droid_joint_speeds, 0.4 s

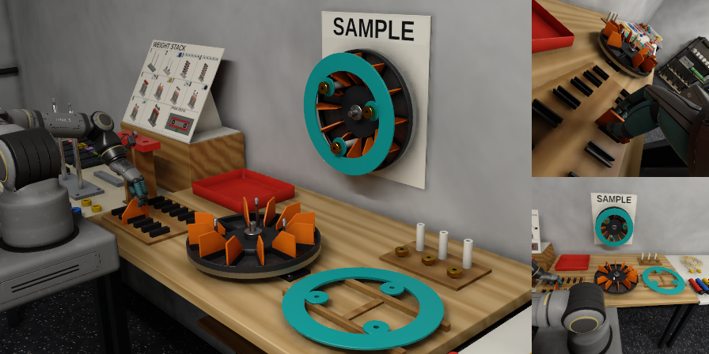R joints -94 84 -76 88 45 78 111, 404 230 860, 14 0 -99, -2 -100 0, 16, tips 13 25 105, 17 53 106, 3 54 105. Torso joints 576. Base. Camera -351 -1185 1430, 61 73 -31, 76 -65 -4

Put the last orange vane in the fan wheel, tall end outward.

[-0.01, 0.00, 0.00, 0.01, 0.00, 0.00, 0.00, 0.94, 0.000, 0.017, -0.003, 0.000, -0.018, -0.002, 0.000, -0.010, 0.000, 0.000, 0.000, 0.000, 0.000]
